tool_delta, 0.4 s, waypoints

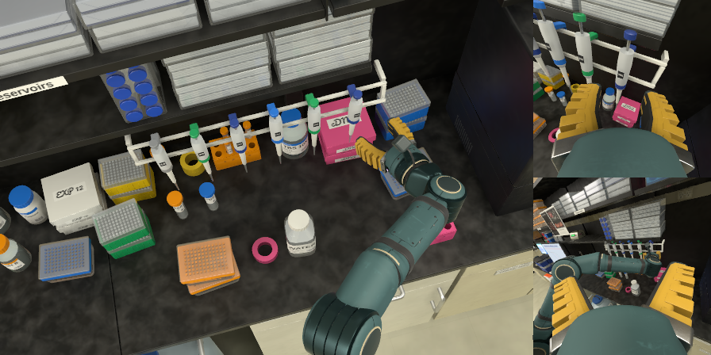R 324 834 225, -71 7 70, 70 8 71, 87. L 127 1058 622, -50 22 84, 85 -3 52, 54. Camera 1526, -8 89 45, 100 9 0

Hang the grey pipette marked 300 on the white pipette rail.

R500500500500500500501 L494500442501500500499
